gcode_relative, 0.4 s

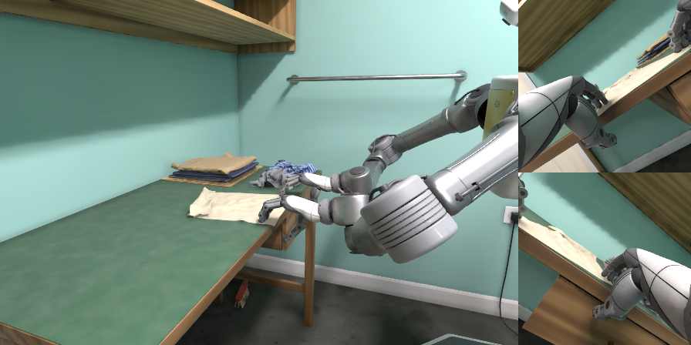R 664 -47 788, 64 2 -77, 77 2 64, 63, tips 12 11 134, 25 91 135, 6 91 135, -11 91 132. L 646 180 789, 65 -3 -76, -76 3 -65, 64, tips 12 -11 134, 25 -90 135, 7 -91 135, -11 -92 131. Base. Camera 360 1022 1171, 36 -90 -25, -93 -37 -1

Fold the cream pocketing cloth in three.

T1 G91 G1 X-0.2 Y-0.3 Z-2.2 A0.0 B0.0 C0.0 S63.5
T2 G91 G1 X0.2 Y0.0 Z-2.9
